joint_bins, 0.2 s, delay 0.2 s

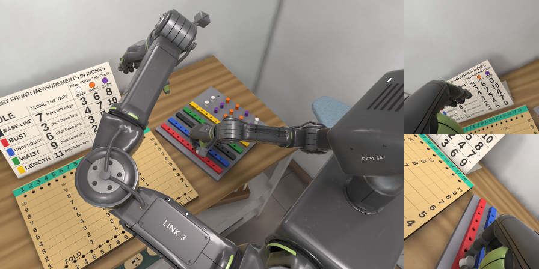R joints 24 26 -44 108 7 -81 48, 476 -122 52, 0 -1 -100, 100 -2 0, 2, tips 15 33 124, 16 56 125, 7 45 63, -10 43 56, -22 41 51. L joints 106 14 -79 81 -111 93 -115, 555 3 430, 0 0 -100, -100 0 0, 96, tips 15 12 123, 21 -106 124, 4 -106 125, -13 -107 122, -28 -104 102. Torso joints 469. Base. Camera 98 374 988, 35 -48 -81, -74 -67 7

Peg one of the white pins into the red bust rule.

128 128 128 127 128 129 128 0 128 128 128 128 128 128 128 128 128 128 128 128 128 128 128 128 128 128 127 128 128 128 255 128 128 128 128 128 128 128 128 128 128 128 128 128 128 128 128 128 128 128
